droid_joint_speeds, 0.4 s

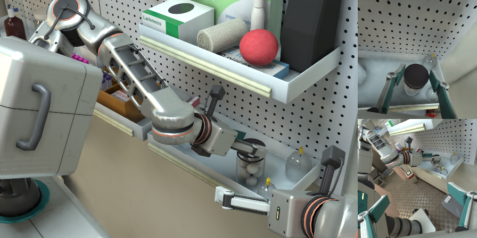R joints 58 56 -4 129 -94 103 -13, 377 -203 263, 24 83 -51, 86 -42 -28, 144. L joints 126 16 -112 118 -145 89 82, 593 40 123, 81 -2 -59, -3 -100 0, 66. Torso joints 315. Camera -111 -641 878, 49 66 -58, 79 -61 -3

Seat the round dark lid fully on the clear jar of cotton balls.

[0.00, 0.00, 0.00, 0.00, 0.00, 0.00, 0.00, 0.00, -0.02, -0.01, -0.01, 0.01, -0.03, 0.00, 0.02, 0.61, 0.000]
